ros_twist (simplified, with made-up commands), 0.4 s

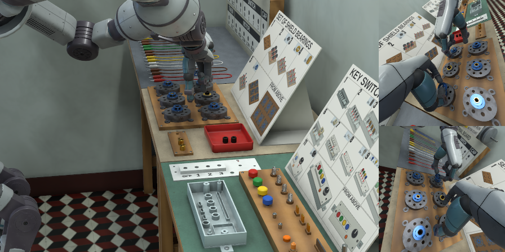R 625 -290 63, -3 -2 -100, 75 66 -3, 45, tips 22 13 152, 21 102 152, 9 54 93. L 698 -133 63, 1 -1 -100, -37 93 -1, 6, tips 24 -38 134, 27 -73 136, 9 -56 79. Base. Camera -85 -1877 707, 36 84 -40, 92 -40 -1

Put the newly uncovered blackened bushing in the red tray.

right_twist: {linear: {x: 0.089, y: 0.065, z: 0.005}, angular: {x: 0.02, y: -0.04, z: -0.19}}
right_gripper: {position: 0.025}
right_thumb: {thumb_x: 0.005, thumb_y: 0.026, thumb_z: -0.034}
right_index: {index_x: 0.010, index_y: -0.035, index_z: -0.029}
right_middle: {middle_x: 0.000, middle_y: 0.000, middle_z: 0.000}
left_twist: {linear: {x: 0.006, y: 0.071, z: 0.000}, angular: {x: 0.00, y: 0.00, z: 0.00}}
left_gripper: {position: 0.000}
left_thumb: {thumb_x: 0.000, thumb_y: 0.007, thumb_z: 0.005}
left_index: {index_x: -0.001, index_y: -0.005, index_z: 0.005}
left_middle: {middle_x: 0.000, middle_y: 0.000, middle_z: -0.003}
cmd_vel: {linear: {x: 0.000, y: 0.000}, angular: {z: 0.000}}
